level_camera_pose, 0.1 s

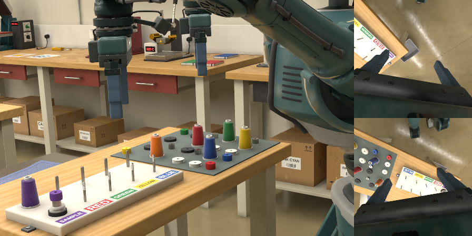R 46 186 1344, 0 100 0, 0 0 -100, 110. L -111 199 1014, 0 100 0, 0 0 -100, 110. Base. Camera 479, -1 22 98, 100 5 0
R512546586500600500500500400110 L472550503500600500500500400110 B500500500

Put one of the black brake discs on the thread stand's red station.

R511546587500600500498500400099
